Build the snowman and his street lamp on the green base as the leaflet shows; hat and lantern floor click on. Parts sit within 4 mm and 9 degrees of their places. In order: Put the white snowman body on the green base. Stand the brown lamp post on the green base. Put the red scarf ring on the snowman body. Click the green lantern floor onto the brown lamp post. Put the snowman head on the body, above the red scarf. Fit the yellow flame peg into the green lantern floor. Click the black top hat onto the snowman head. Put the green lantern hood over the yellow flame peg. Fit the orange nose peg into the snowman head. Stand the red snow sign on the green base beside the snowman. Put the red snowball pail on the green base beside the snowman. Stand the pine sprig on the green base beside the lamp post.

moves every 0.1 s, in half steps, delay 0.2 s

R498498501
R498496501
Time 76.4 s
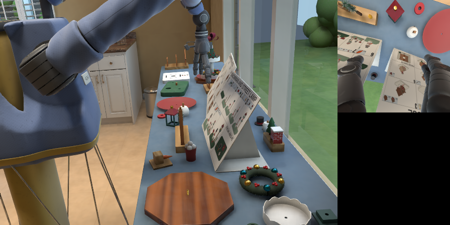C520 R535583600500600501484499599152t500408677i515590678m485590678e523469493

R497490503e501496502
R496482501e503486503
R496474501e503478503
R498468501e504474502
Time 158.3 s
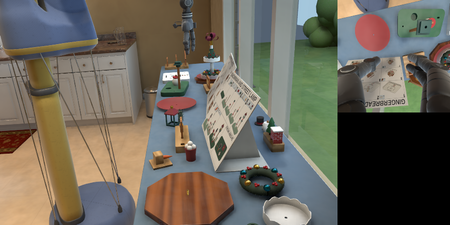C520 R528564692501600504528496596070t500453677i515545678m485545678e532442587

R579462408497512500500e475492416
R581464410497512500500e476494426
R585466411497512500500e476494436
R583472413497512500500e477496443
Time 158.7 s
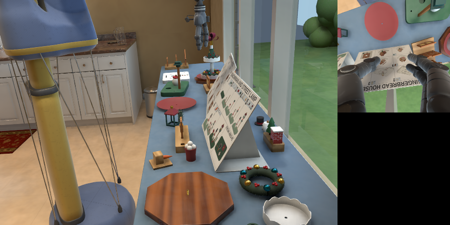C520 R545556670501600503536497593070t500453677i515545678m485545678e527439566

R585476411497512500500e480504449
R585484409499514498500e479490457
R584492407499514498500e482480470
R581498404499512498500e486494475
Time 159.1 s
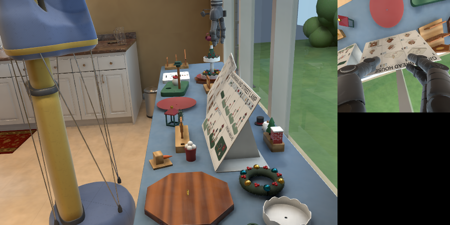C520 R562550652500600502543498590070t500453677i515545678m485545678e521438552

R577510402499512498500e488514471
R567524400499514498500e491522474
R559534399497512497500
R550544399497512497500
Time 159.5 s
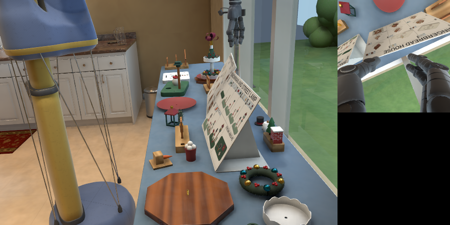C520 R581550631500600502552498585070t500453677i515545678m485545678e517436544

R539556398499512498500
R529564399499512498500
R522574400497512500500
R514576403499512498500
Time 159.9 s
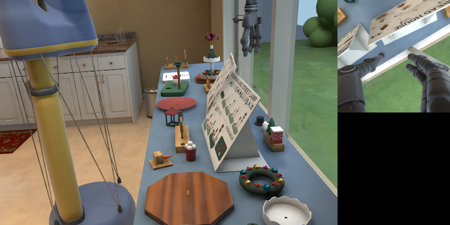C520 R595559608500600502560499580070t500453677i515545678m485545678e514442537

R509580406499512498500
R503584408499510498500e492542481
R500590411499510498500e495542488
R497592410499510498500e497544490
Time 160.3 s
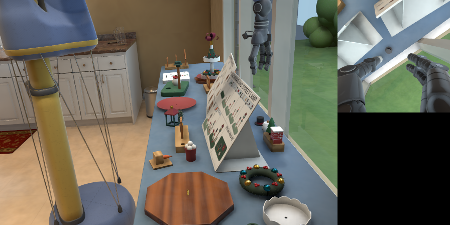C520 R600578583499600501568500573070t500453677i515545678m485545678e512452531

R494592416499510498500e499546496
R492594423499508498500e500546500
R491590434500506497500e502546506
R491580450500506497500e505548509
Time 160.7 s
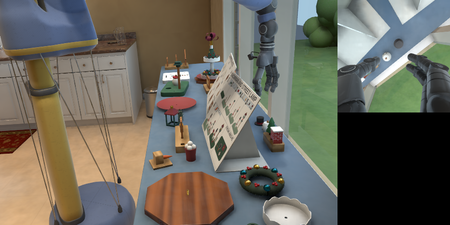C520 R600599563499600500573501568070t500453677i515545678m485545678e510460528

R492560472e505544512
R492542491e503544510
R496516498499500498500e503528510
R497500503
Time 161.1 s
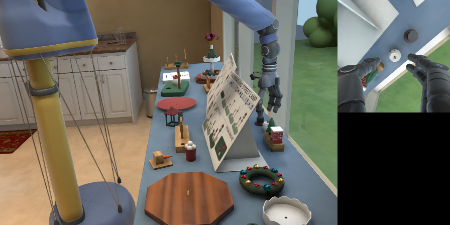C520 R599618552499600501576500565070t500453677i515545678m485545678e510469528

hold
hold
hold
hold
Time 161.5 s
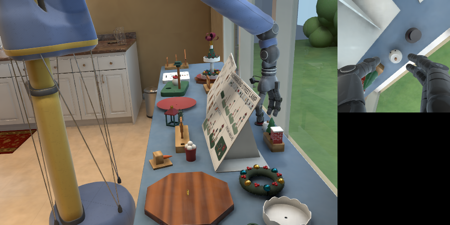C520 R599620551500600500576500565070t500453677i515545678m485545678e510471528

R498496501
hold
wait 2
R503524500t500505500i500495500m500495500
R508554501
